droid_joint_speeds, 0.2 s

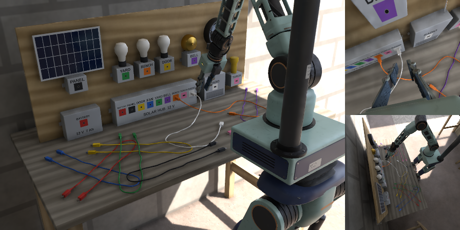R joints 9 34 -7 115 69 7 -73, 593 -129 119, 49 -7 -87, -14 -99 0, 32. Torso joints 405. Base. Camera -566 803 684, 75 -50 -43, -56 -83 -3

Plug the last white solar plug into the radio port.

[0.99, -0.24, 1.33, 0.58, 0.36, -1.05, 0.04, 0.77, 0.000, 0.000, 0.000, 0.00]
